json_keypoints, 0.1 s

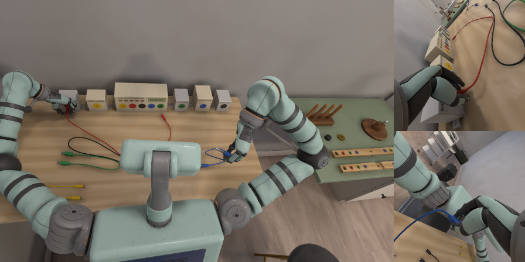R 274 -205 1107, 8 24 -97, -94 33 0, 9, tips 13 28 104, 18 50 105, 4 50 105. L 636 344 845, 0 0 -100, -25 97 0, 20, tips 13 -23 105, 18 -55 105, 4 -56 105. Base. Camera 4 39 1653, 53 -24 -81, -15 -97 19
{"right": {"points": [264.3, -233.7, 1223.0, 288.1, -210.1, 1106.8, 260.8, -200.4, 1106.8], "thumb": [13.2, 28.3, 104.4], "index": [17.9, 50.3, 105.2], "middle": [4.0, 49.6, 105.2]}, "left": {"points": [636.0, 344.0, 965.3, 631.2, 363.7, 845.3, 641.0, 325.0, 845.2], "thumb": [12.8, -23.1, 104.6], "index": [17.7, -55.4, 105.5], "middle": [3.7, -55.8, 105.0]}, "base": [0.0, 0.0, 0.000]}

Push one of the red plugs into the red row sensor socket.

{"right": {"points": [264.4, -233.7, 1223.0, 284.0, -208.6, 1106.8, 265.1, -201.9, 1106.8], "thumb": [14.6, 50.3, 95.4], "index": [16.9, 36.5, 99.4], "middle": [4.1, 41.0, 101.3]}, "left": {"points": [636.2, 344.0, 965.2, 631.7, 361.8, 845.3, 640.6, 326.4, 845.2], "thumb": [12.8, -26.1, 104.6], "index": [17.7, -52.4, 105.5], "middle": [3.7, -53.8, 105.0]}, "base": [0.0, 0.1, 0.000]}
